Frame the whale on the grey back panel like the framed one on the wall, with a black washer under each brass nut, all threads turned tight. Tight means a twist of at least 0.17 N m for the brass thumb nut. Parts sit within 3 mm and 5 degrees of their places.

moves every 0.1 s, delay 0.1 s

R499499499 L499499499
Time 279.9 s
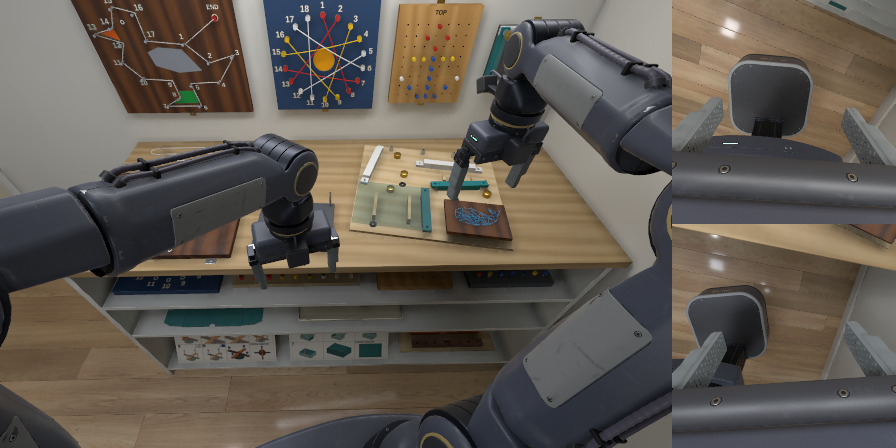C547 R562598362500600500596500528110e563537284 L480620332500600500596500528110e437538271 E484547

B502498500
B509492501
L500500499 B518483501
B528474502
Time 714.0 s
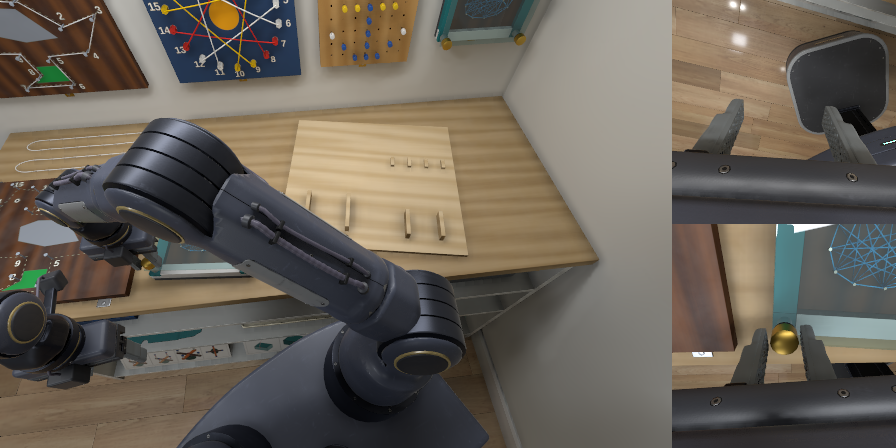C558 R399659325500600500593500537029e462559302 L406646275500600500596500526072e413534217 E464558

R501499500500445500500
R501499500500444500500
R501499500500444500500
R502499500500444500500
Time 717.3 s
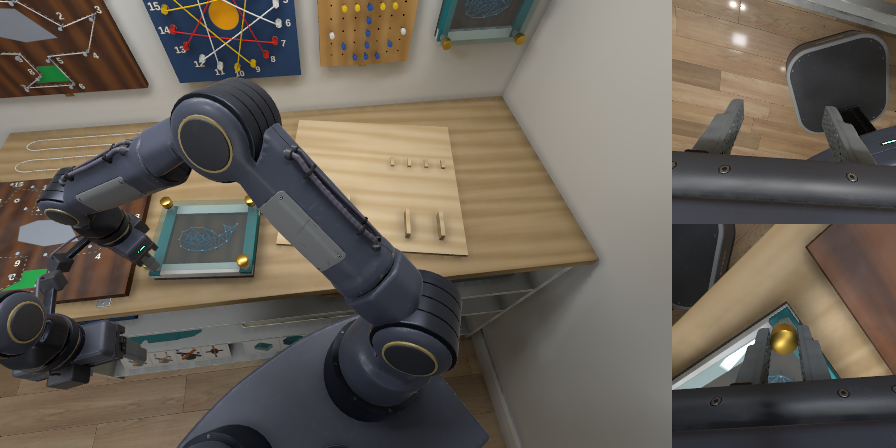C558 R399658325500600500423500563024e467562319 L406645275500600500596500526072e413534217 E464558

R501499499500557500500
R501499499500557500500
R501499499500556500500
R501499499500556500500
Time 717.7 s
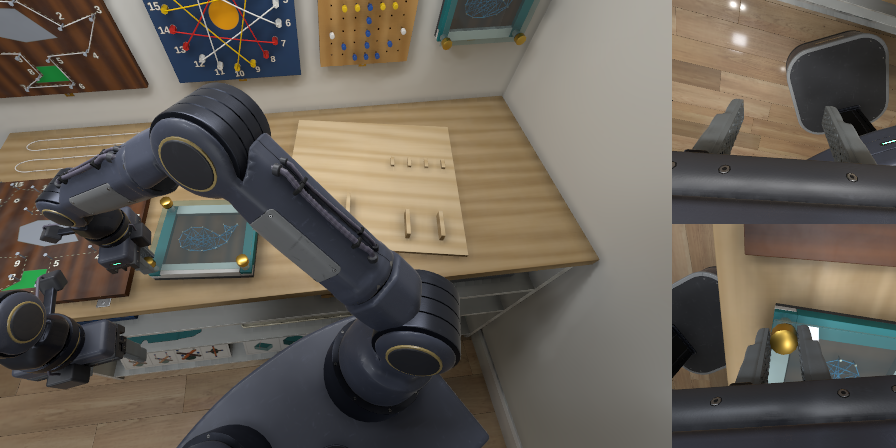C558 R399658325500600500493500600024e465560312 L406645275500600500596500526072e413534217 E464558

R501499499500555500500
R501498499500555500500
R501498500500556500500
R501498500500556500500
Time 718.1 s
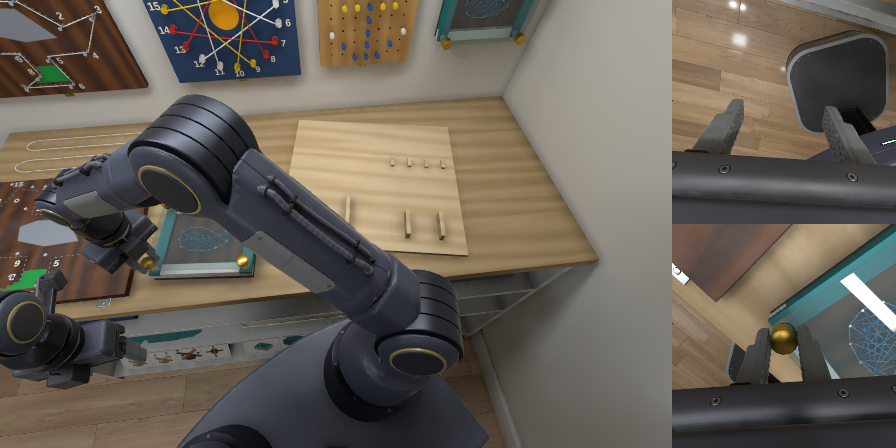C558 R399658325500600500566500575024e463559305 L406645275500600500596500526072e413534217 E464558

R501498500500556500500
R501498499500557500500
R501498499500557500500
R501498499500556500500
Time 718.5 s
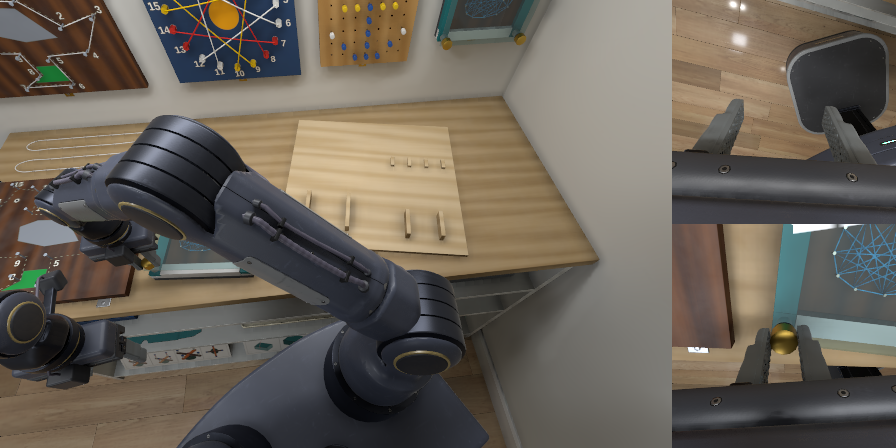C558 R399658325500600500600500504024e461559298 L406645275500600500596500526072e413534217 E464558

R501498499500555500500
R501498500500556500500
R501498500500556500500
R501498500500557500500
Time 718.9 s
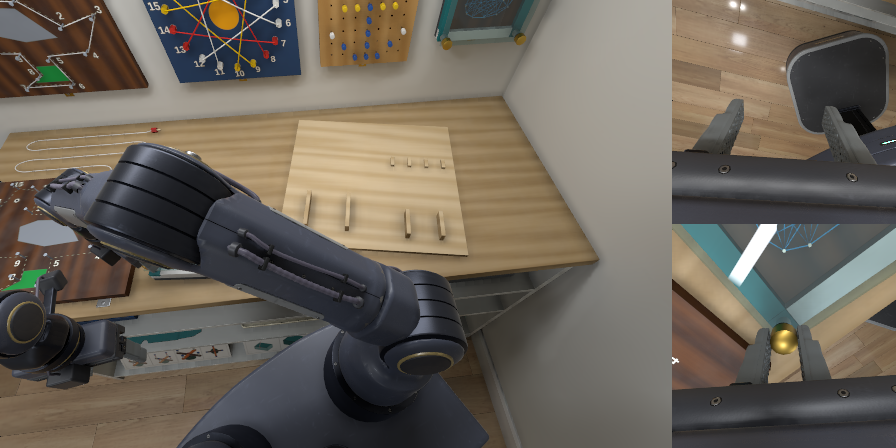C558 R399658325500600500573500431024e458561291 L406645275500600500596500526072e413534217 E464558

R501498500500552500500
R502498500500534500500
R502499500500514500500
hold
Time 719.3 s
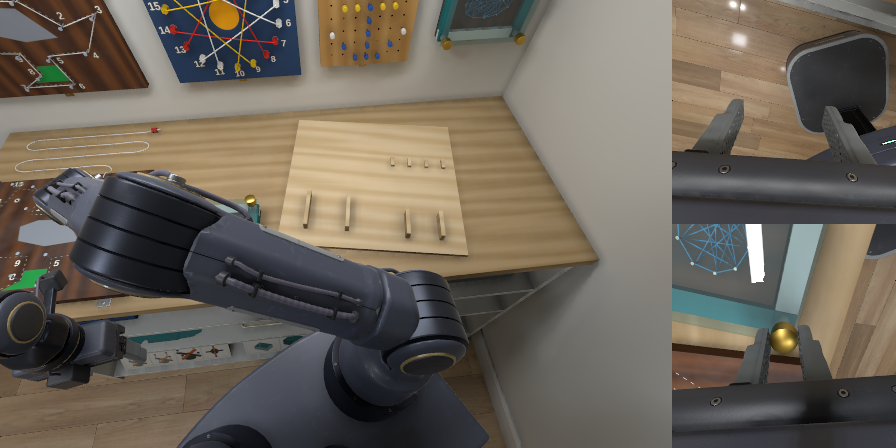C558 R399658325500600500531500405025e457562287 L406646275500600500596500526072e413534217 E464558

hold
R502499500500498500510
R502499500500493500505
R502499500500475500500
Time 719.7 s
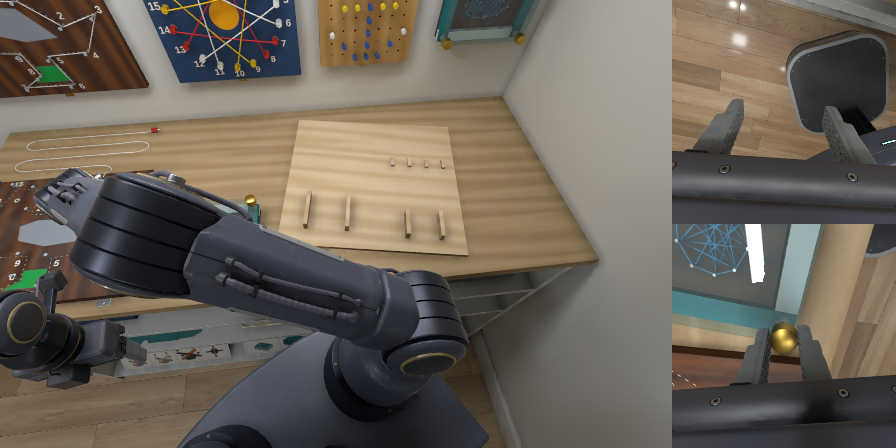C558 R399658325500600500535500406024e457562288 L406646275500600500596500526072e413534217 E464558

R501499500500457500500e503497510
R501499499500446500500
R501499499500445500500
R502499500500445500500
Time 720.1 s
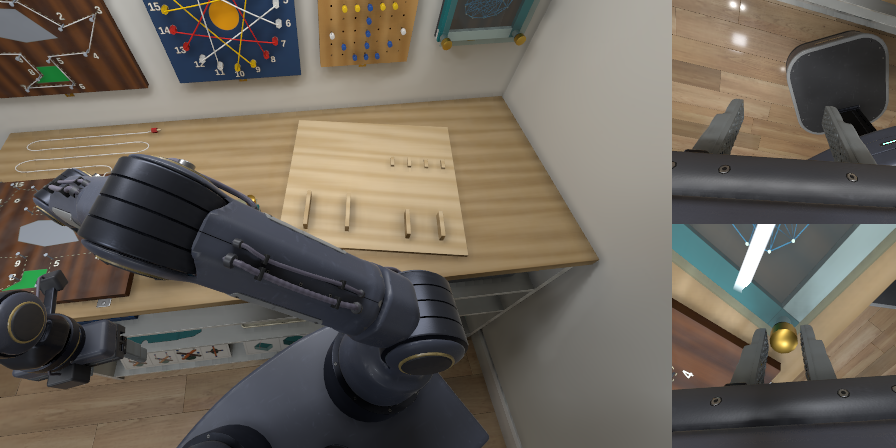C558 R399658325500600500586500449029e459561293 L406646275500600500596500526072e413534217 E464558

R501499500500444500500
R501498500500445501500
R501499500500445501500
R502499500500446500500
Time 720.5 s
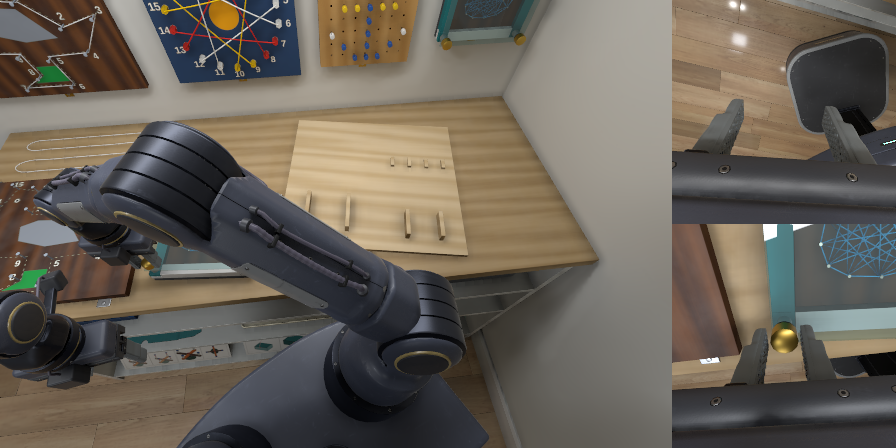C558 R399658325500600500596500526029e462559300 L406646275500600500596500526072e413534217 E464558

R501499500500449500500
R501499500500467500500
R501499500500487500500
R501499499
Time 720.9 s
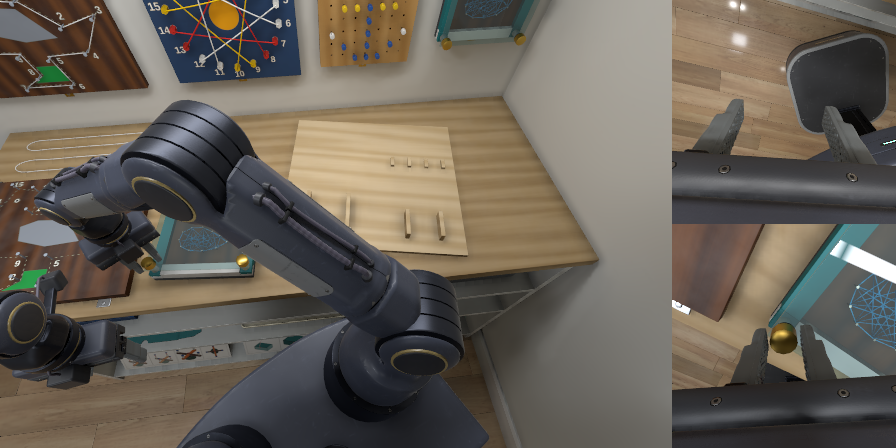C558 R399658325500600500573500569029e463559305 L406646275500600500596500526072e413534217 E464558

hold
R502499499500501500471
R502499500500502500500
R501499500500507500500
R501500500500522500500
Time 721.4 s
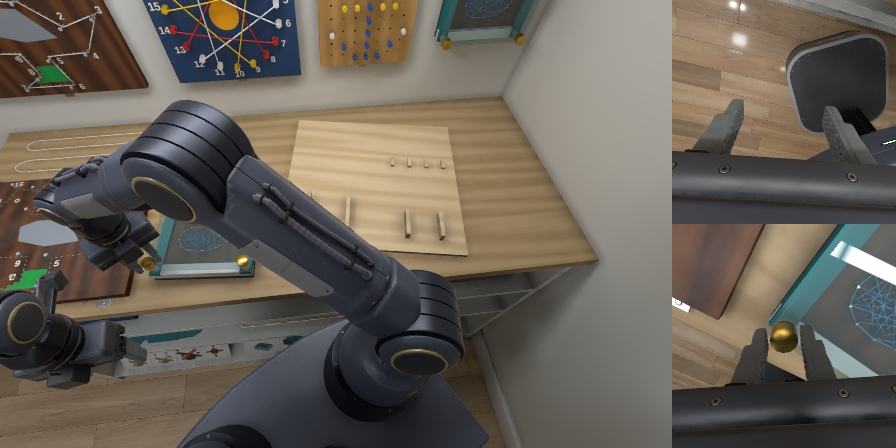C558 R399658325500600500574500567029e463559305 L406646275500600500596500526072e413534217 E464558

R501500499500536500500
R501500499500544500500
R501500499500545500500
R501499500500536500500
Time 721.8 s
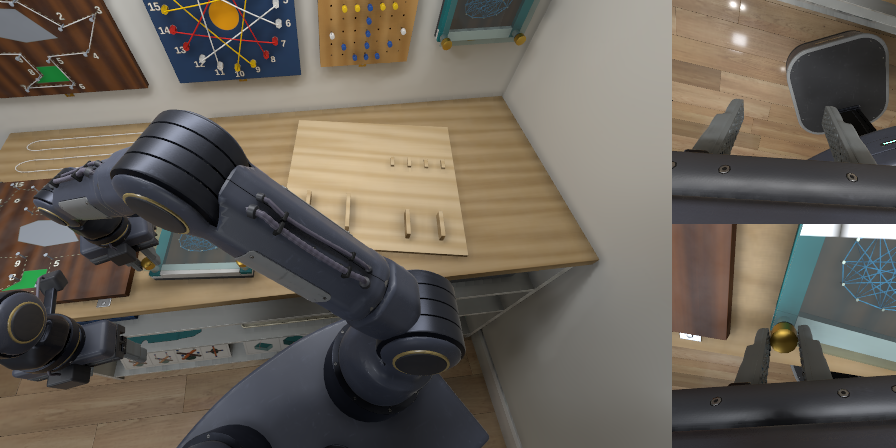C558 R399658325500600500597500523025e461559299 L406646275500600500596500526072e413534217 E464558

R501499500500524500500
R501499500500517501500
R501499500500516501500
R501499500500516500500
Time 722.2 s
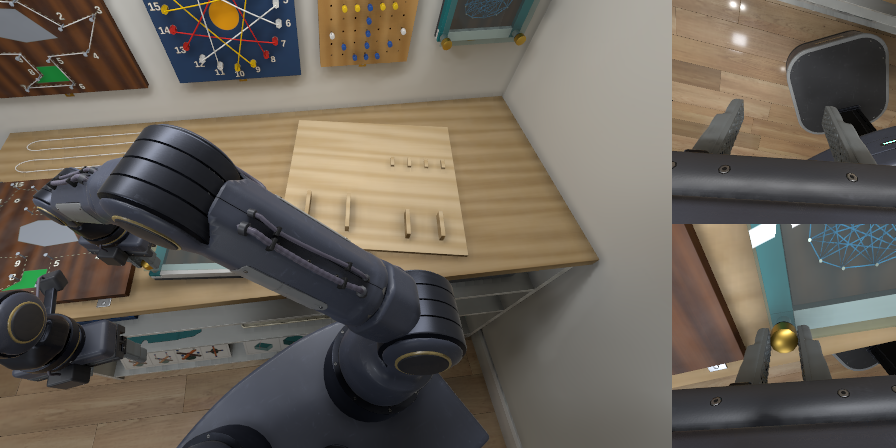C558 R399658325500600500599500489024e461559297 L406646275500600500596500526072e413534217 E464558

R501499500500517500500
R501500500500521500500
R501500499500525500500
R501499500500524500500
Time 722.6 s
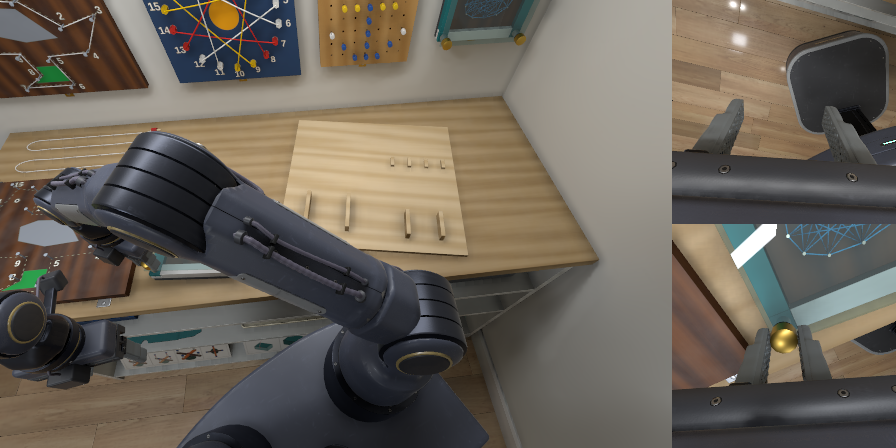C558 R399658325500600500593500463025e459560295 L406646275500600500596500526072e413534217 E464558

R501499500500518500500
R502499500500510500500
R501499500500505500500
R501499500500503500500
